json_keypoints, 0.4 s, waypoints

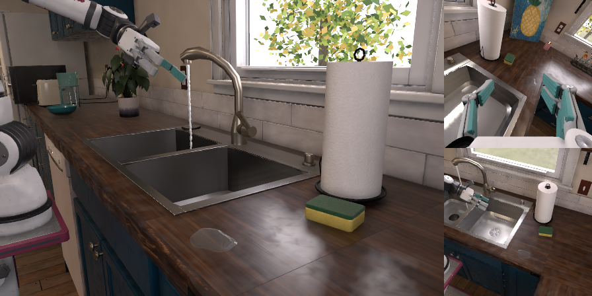R 657 -215 1205, 25 -83 -50, -85 -43 31, 89. Camera 306 -982 1228, 52 82 -24, 84 -54 -2
{"arm": {"points": [627.2, -115.1, 1264.3, 702.8, -191.5, 1188.0, 610.6, -238.7, 1221.7]}}

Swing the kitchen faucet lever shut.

{"arm": {"points": [673.6, -99.0, 1258.4, 761.3, -139.9, 1171.4, 694.9, -211.7, 1196.9]}}
